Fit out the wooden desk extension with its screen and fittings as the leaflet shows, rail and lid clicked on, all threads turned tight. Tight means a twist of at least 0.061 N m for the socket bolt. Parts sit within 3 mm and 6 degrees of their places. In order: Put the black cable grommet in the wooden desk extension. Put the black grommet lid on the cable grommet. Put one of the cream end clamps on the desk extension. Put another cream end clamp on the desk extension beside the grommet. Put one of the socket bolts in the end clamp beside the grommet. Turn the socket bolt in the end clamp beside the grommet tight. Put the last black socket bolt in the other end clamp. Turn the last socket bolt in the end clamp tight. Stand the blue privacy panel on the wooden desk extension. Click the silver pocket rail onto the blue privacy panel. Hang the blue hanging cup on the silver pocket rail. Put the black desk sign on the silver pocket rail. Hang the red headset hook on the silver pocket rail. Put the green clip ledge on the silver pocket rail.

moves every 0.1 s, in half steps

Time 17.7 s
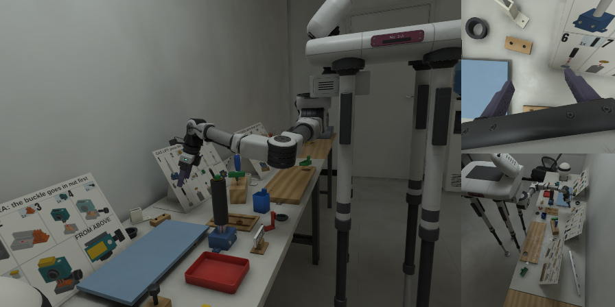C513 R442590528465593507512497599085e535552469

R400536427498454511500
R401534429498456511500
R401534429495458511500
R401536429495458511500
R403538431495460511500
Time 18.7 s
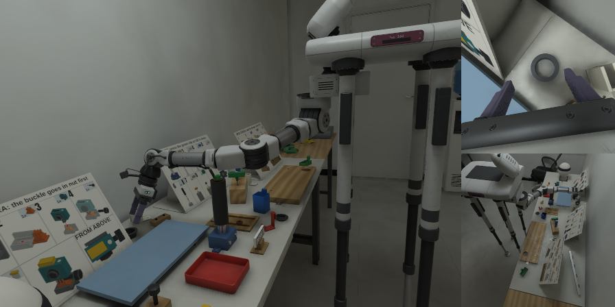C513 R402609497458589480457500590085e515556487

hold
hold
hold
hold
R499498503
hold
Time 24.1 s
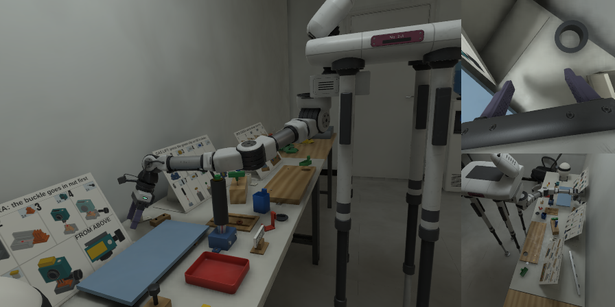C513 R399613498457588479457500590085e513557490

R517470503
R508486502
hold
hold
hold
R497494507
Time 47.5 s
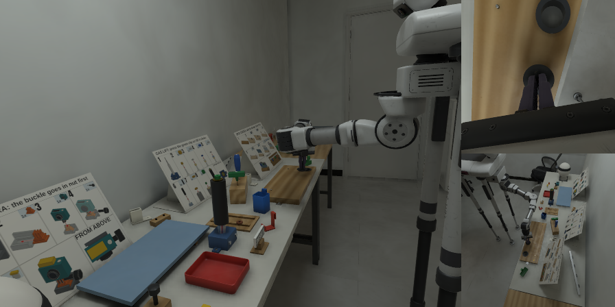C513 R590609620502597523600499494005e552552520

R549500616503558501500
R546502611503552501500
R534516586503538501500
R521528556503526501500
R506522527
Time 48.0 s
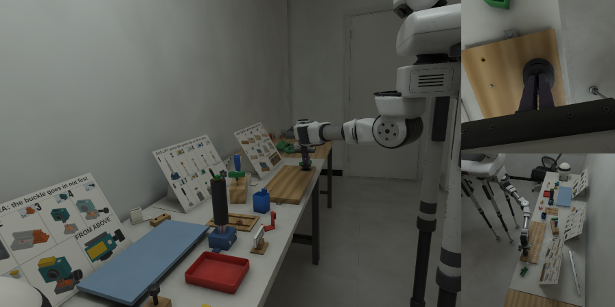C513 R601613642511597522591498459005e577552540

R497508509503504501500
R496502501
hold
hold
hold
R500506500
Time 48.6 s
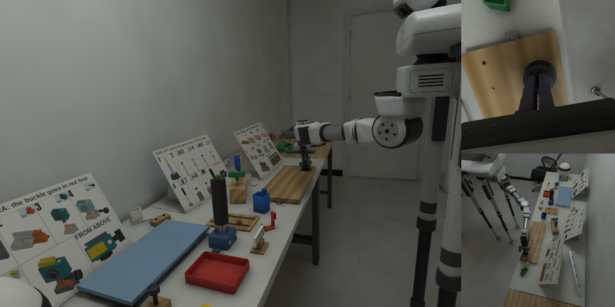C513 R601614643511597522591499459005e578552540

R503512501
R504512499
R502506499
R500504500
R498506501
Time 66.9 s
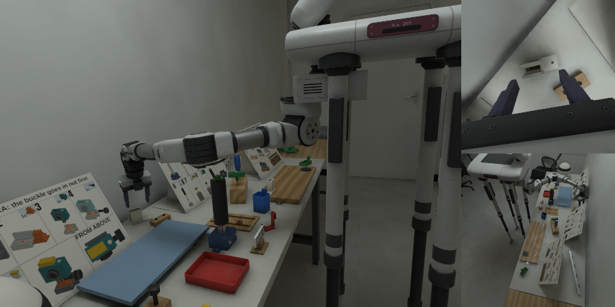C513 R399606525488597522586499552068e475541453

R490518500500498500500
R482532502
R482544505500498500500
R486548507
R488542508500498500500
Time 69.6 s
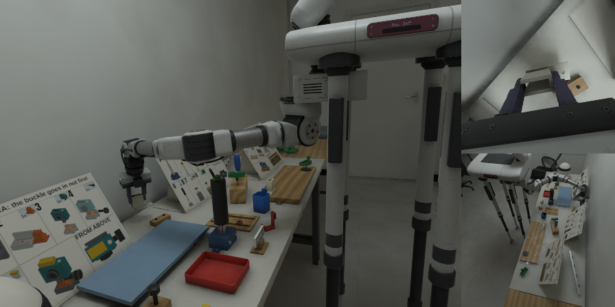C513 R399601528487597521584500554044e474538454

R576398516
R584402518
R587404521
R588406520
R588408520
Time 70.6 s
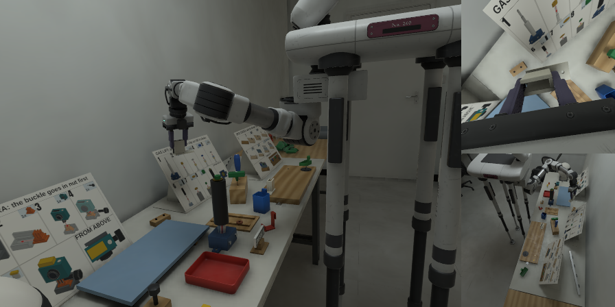C513 R447552539486597521585500553044e488507443

R606446549501494497500e489490519
R609460557501492497500e476498536
R610470563499490498500e469496550
R608482567500490500500e462502565
R607492570500490500500e465492577
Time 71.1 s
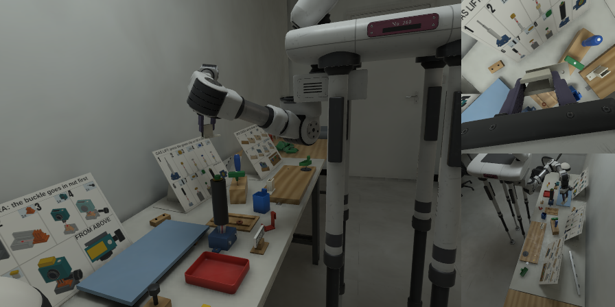C513 R476542554485597520580500560044e481505453

R607498573501490497500e463494592
R607500573501490497500e469486601
R605500574502488499500e473486614
R604500572500488500500e477494627
R606500571500488500500e490490632
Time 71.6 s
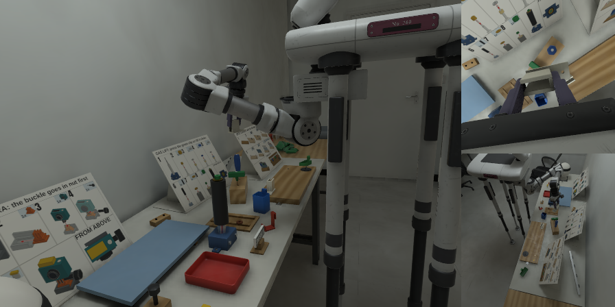C513 R505541573484597518574499568044e474502483

R606500571500488500500e502488636
R605502574502488499500e514490638
R604508575502488499500e523500641
R600516577500488500500e534504639
R594526579500488500500e547498627
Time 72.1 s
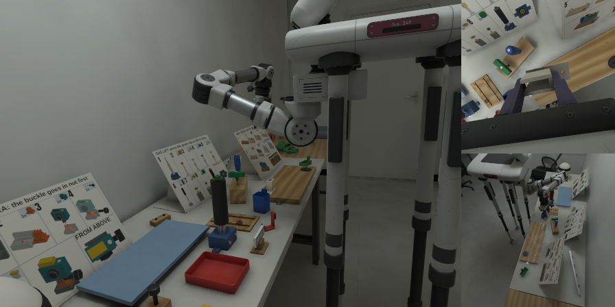C513 R533543592482597516565500576044e479500521

R589538582502488499500e553506618
R585548583502488499500e553534618
R575560582502488499500e558540611
R566570583500488500500e559536595
R560576582502490499500
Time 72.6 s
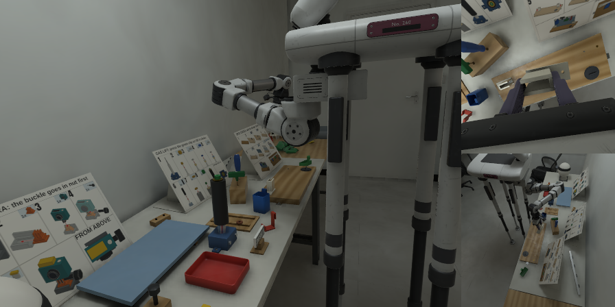C513 R555557614481597513556500583044e495506551

R556580583503490501500
R552584583503490501500
R550586582502490499500
R548588578502490499500
R546590575502490499500
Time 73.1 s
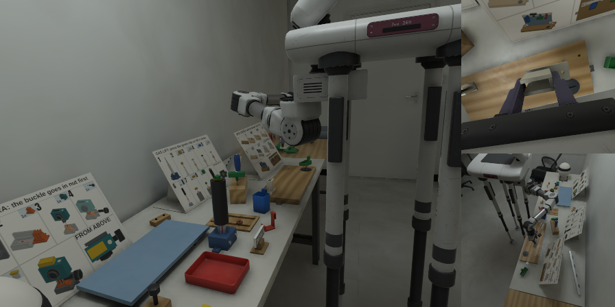C513 R569577634480597511548500588044e514519570

R541598569502490499500
R533604560502492499500
R517596537
R505580514
R497546502503500501500
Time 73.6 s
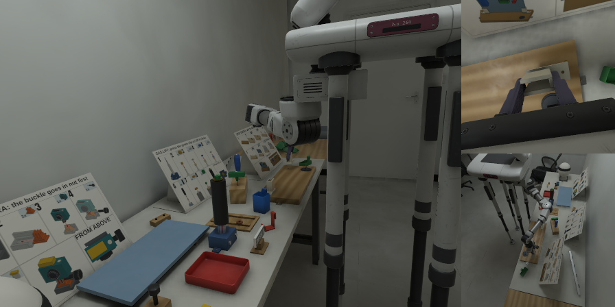C513 R579604648479597510542499591044e527533578

R497516499
R498500501500500500500
hold
R498502501
R501510512
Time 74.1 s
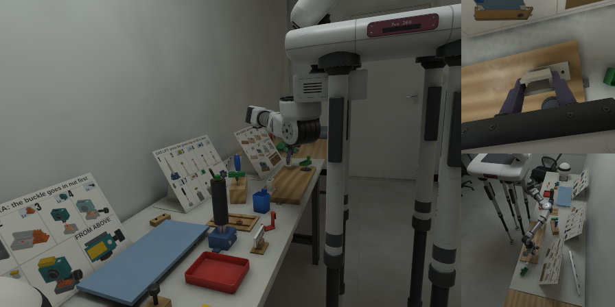C513 R578607648479597511542499591044e527534578

R501518523
R501522523
R500520517
R500512510
R499506503
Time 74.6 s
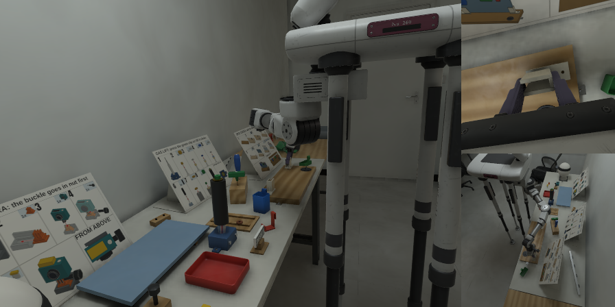C513 R578611653479597510541499591044e532538580

R500504500
R500506500
R500506500
R500504500
R500504500
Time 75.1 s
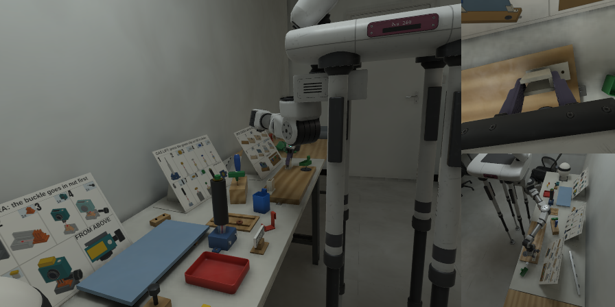C513 R579613653479597511542499591044e532539580

R500504500
hold
R500502500
hold
hold
R500502500500500500514
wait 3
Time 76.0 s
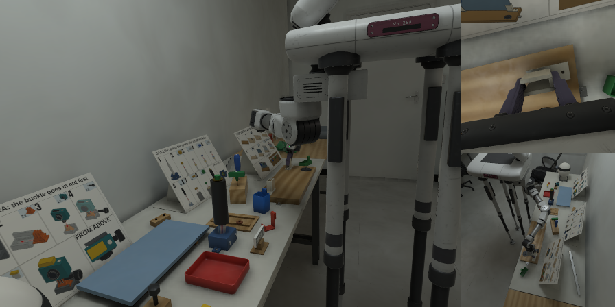C513 R579613653479597511542499591044e532539580

hold
hold
hold
hold
R502482499
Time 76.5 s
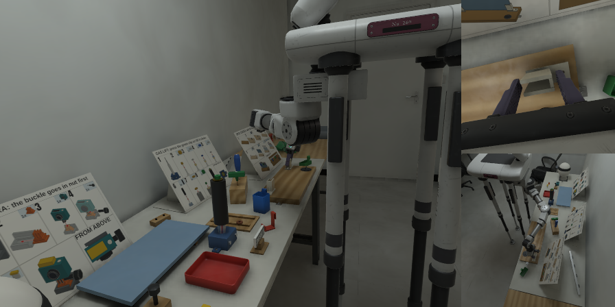C513 R579613653479597510542499591058e532539580

R506452494
R498430475499500498464
R481426443498498497500
R461434418498496497500
R450448401498496497500
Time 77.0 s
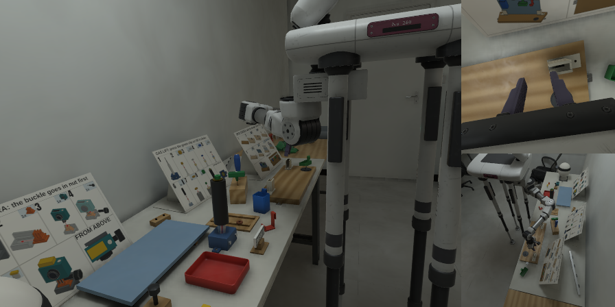C513 R575597642480598510541499591040e520529575

R446460394498494497500
R442466392496494498500
R440470393496494498500e413478431
R436474394495494496500
R431478397497494495500
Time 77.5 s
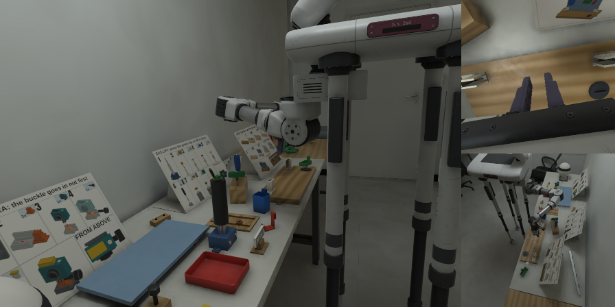C513 R557587612483598508536499593022e495521557

R426482401497494495500
R421484404498494497500
R416488407498494497500
R412492410497494495500e437502378
R409496415497494495500e444510371
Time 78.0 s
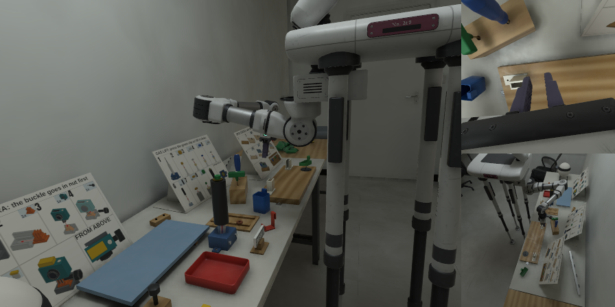C513 R534584587486599506531499595022e475518528

R405498417497494495500e454514364
R405500420498494497500
R405502420498494497500
R405500420498494497500
R406500421498494497500
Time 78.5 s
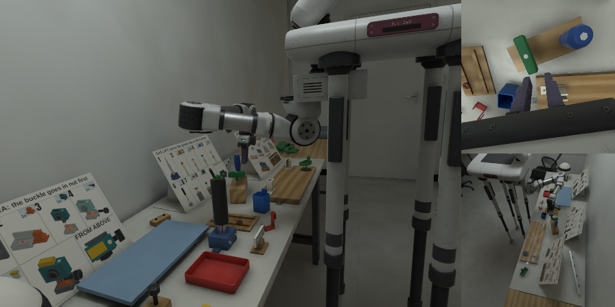C513 R508584566490599504526499597022e467521489

R404500422498494497500
R402502423497494495500e523526373
R402506426498494497500e530526383
R400512430498494497500
R398516434498494497500
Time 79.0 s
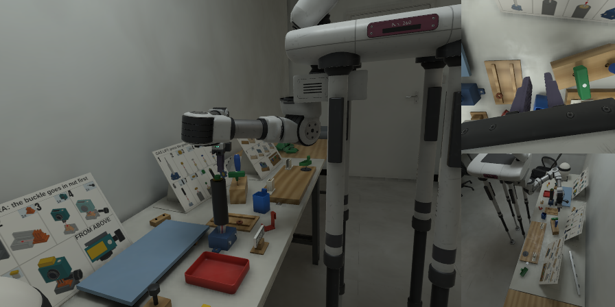C513 R481586546494600502520499598022e474527456

R395524441498494497500
R395532448501494497500
R392540455501496497500
R391544460499496498500
R393550466499494498500
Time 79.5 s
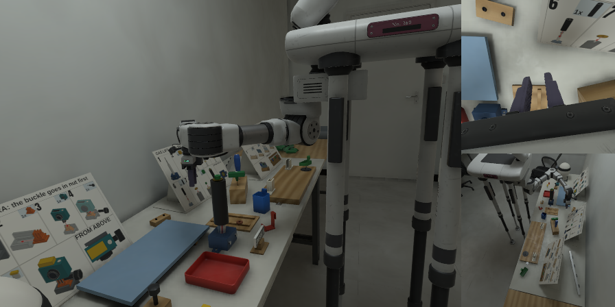C513 R455594534497600502516499599022e479533445

R394554472499494498500
R394558475499496498500
R395562477499496498500
R414564481499496498500
R444562489
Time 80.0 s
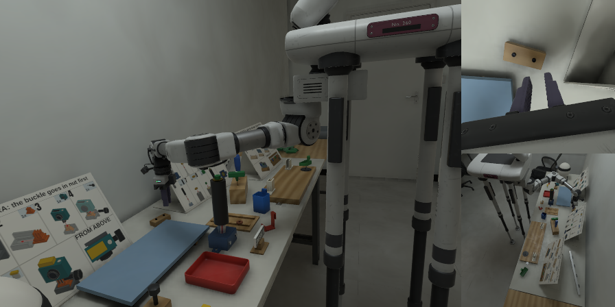C513 R426612527501600501512499599022e476542450

R469548497e492530517
R488524501e499522506
Re499508503
hold
hold
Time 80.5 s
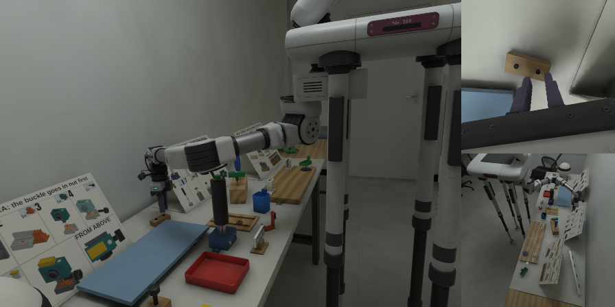C513 R424616526500600501512499599022e475546452

R497512502
R492522503
R494526502
R497522502500498500500
R500514500
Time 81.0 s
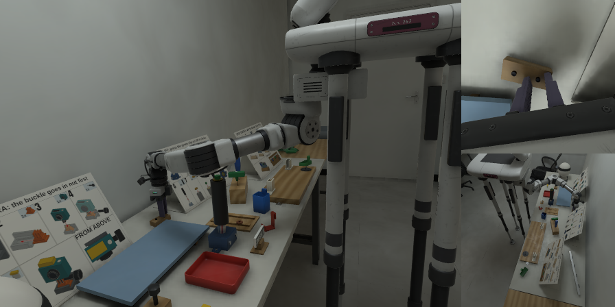C513 R423622527500600501511499599022e475548453

hold
R500500500
R500498500500500500478
hold
R500500500
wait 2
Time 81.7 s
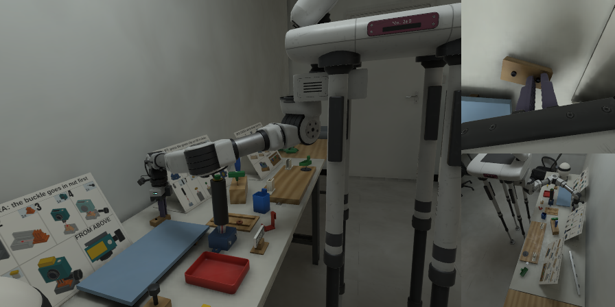C513 R423622527500600501511499599007e475549453

hold
hold
hold
R500468500
R503436501
R522412507500504500500
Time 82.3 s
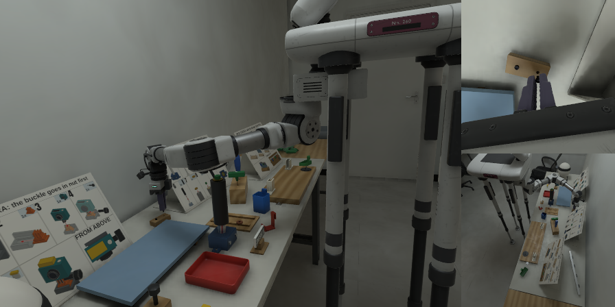C513 R423613527500600501511499599007e475545453

R545406513500508500500
R572414521500512500500
R594430528499514498500
R606444532499518498500
R610450534501520497500
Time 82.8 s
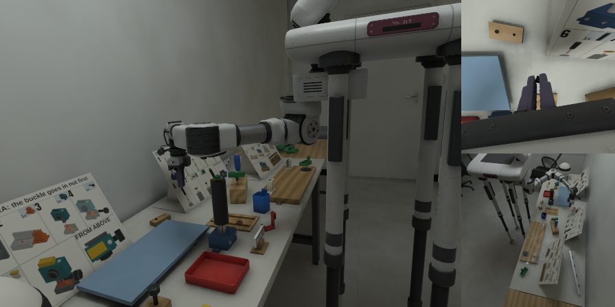C513 R446593534499600500524500597007e477533448

R609456537501520497500
R611462543499520498500
R610468552499522498500
R609472557499522498500e479486543
R607478563501522497500e474492561
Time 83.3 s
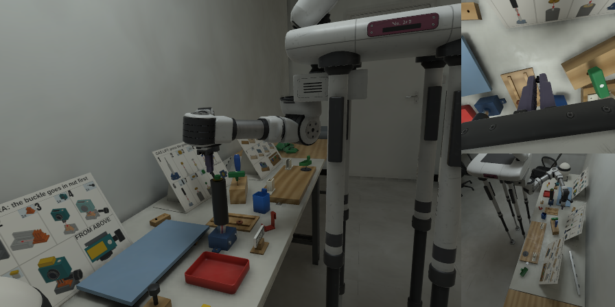C513 R473584545499600500541501591007e475527454

R604484568502522499500e471492575
R601490574502522499500
R599494578502524499500
R597498579499524498500
R594500582500524500500
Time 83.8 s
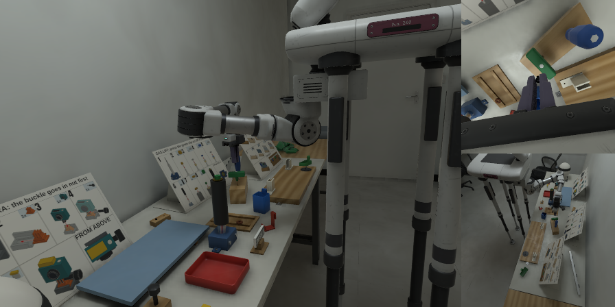C513 R500582564500600500560500580007e468524479

R592500583502524499500
R594500582502524499500
R594500582500522500500
R594500582500522500500e522500630
R592500583502524499500e531508624
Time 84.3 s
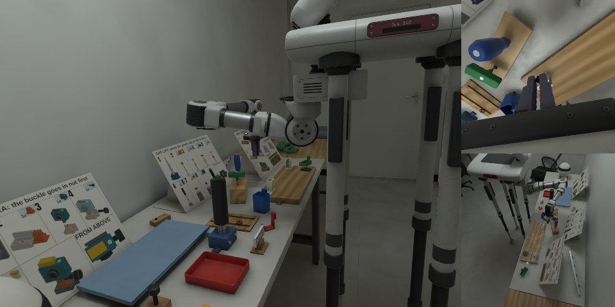C513 R529582588500600499577501564007e470522515

R590500584502524499500
R587502586502524499500
R585502590502524499500
R580504593500522500500
R578506597501522502500
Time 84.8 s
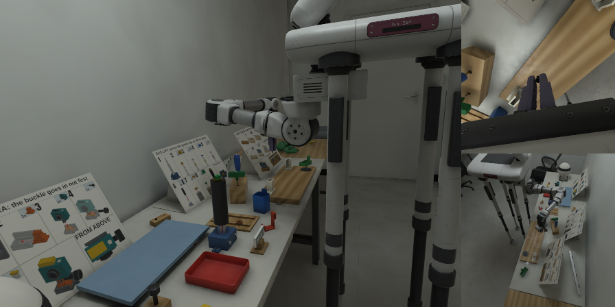C513 R552582612500600499589501545007e485523546

R573506601503522501500
R568508604502522499500
R563510607502522499500
R559512609503520501500
R557516609503520501500
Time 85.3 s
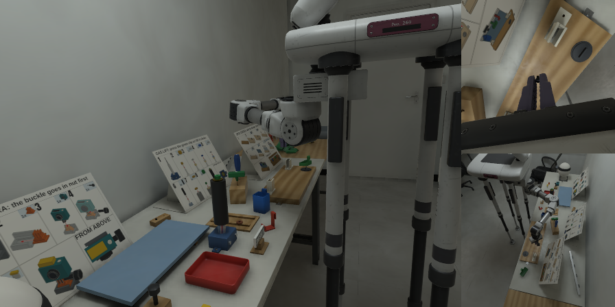C513 R571585640500600499596500527007e509526569

R554522608503520501500
R551538603503518501500
R547556594503518501500
R530586566503514501500
R516606538503510501500
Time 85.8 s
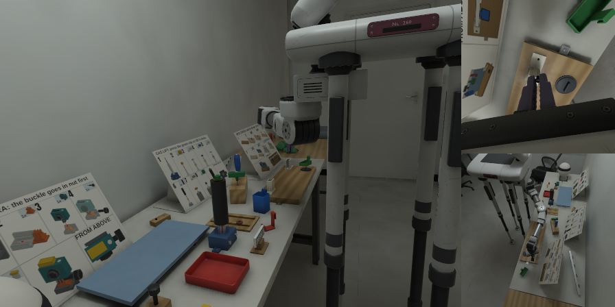C513 R584600662500600499599500512007e540536582

R501600516
R496580505502502499500
R494546502
hold
hold
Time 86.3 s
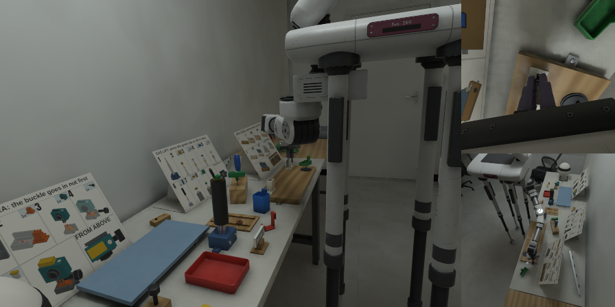C513 R584614663501600500600499510007e544545582

hold
R499508498
R501514497
R502512499
R500506500
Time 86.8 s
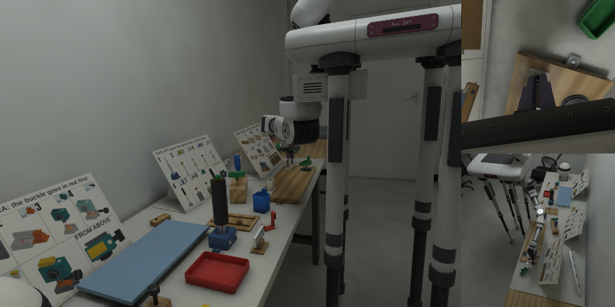C513 R584616663501600500599499510007e544546582

R500504500
hold
R500504500
R500504500
R500506500
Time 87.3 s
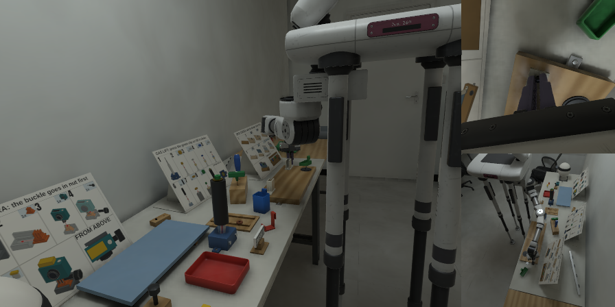C513 R584617663501600500599499510007e545546582

R500506500
R500506500
R500506500
hold
hold
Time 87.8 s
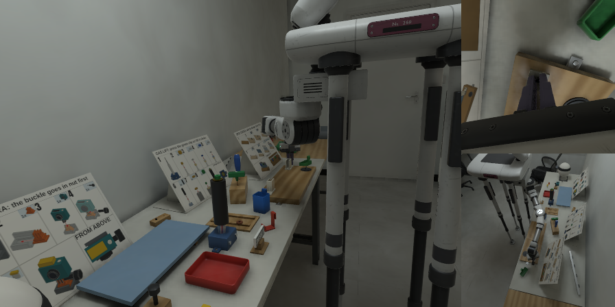C513 R584618663501600500599499510007e545547582

R500504500499530498500
R500502500500560500500
R500500500500582500500
R500500500500594500500
R500500500500600500500
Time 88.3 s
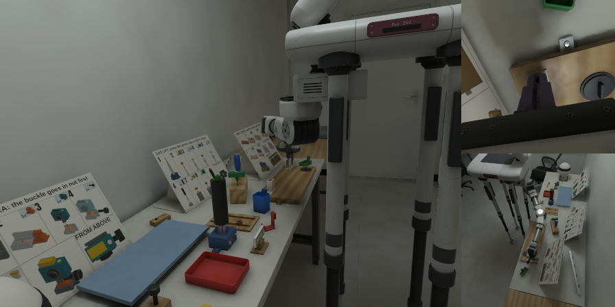C513 R584618663501600500589499455007e545547582

R500500500500600500500
R500502500500600500500
R500502500500600500500
R500502500500600500500
R500502500500600500500
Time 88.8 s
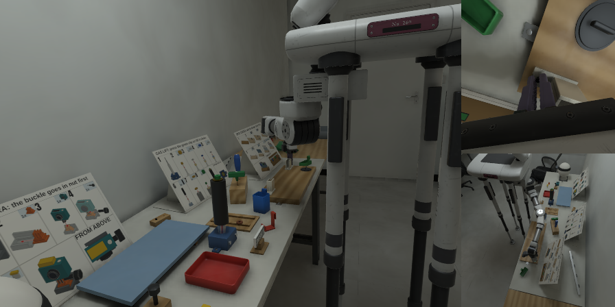C513 R584618663501600500517500401007e544547582

R500502500500600500500
R500502500500600500500
R500502500500600500500
R500502500500600500500
R500502500500600500500
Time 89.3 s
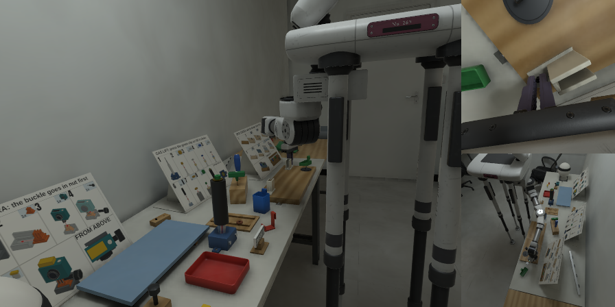C513 R584618663501600500424501435007e544547582

R500502500500600500500
R500502500500600500500
R500502500500596500510
R500502500500572500503
R500502500500544500500
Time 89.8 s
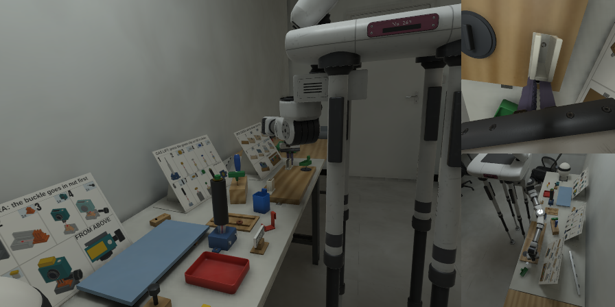C513 R584618663501600500400501508007e545548582

R500502500500520500500
hold
hold
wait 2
R500500500500470500500
R500500500500436500500
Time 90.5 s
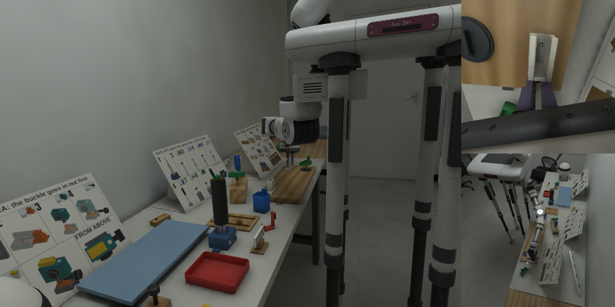C513 R584619663501600500400501505010e545548582

R500498500500414500500
R500498500500402500500
R500500500500396500500
R500500500500396500500
R500500500500396500500
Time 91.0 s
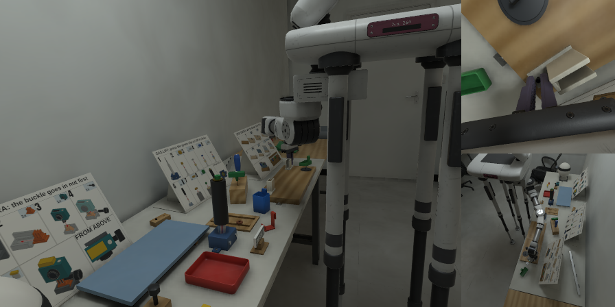C513 R584618663501600500434501425010e544547582

R500500500500394500500
R500500500500394500500
R500500500500396500500
R499500498500396500500
R500500500500394500500
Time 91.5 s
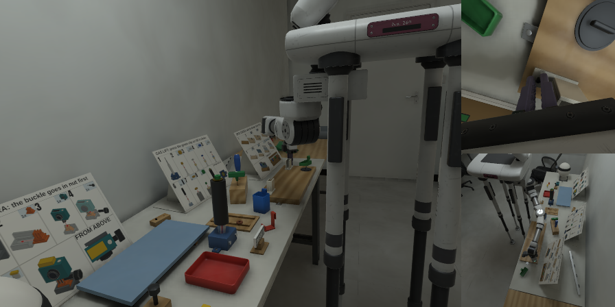C513 R584618663501600500525500403010e545547582

R500500500500394500500
R500500500500396500500
R500500500500396500500
R500500500500394500500
R500500500500394500500
